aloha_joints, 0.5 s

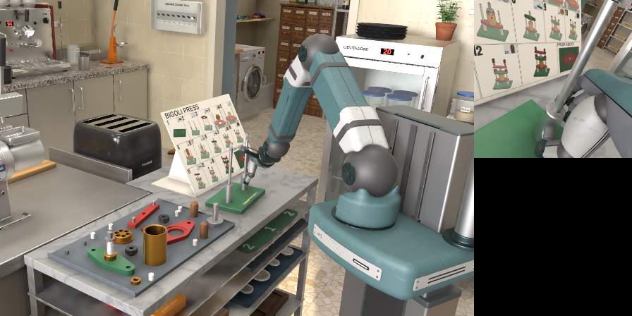R joints 99 45 108 -21 32, -3 -614 50, 28 -29 -92, -55 -83 10, 11, tips 17 28 106, 19 64 108, 6 43 71. Torso joints 708. Base. Camera 808 715 670, -48 -82 -33, -87 49 6
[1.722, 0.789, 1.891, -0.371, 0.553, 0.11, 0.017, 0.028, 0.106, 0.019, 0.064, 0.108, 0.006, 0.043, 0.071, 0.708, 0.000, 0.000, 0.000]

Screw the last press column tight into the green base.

[1.725, 0.784, 1.844, -0.225, 0.700, 0.00, 0.021, 0.057, 0.090, 0.024, 0.036, 0.088, 0.006, 0.044, 0.067, 0.708, 0.000, 0.000, 0.000]
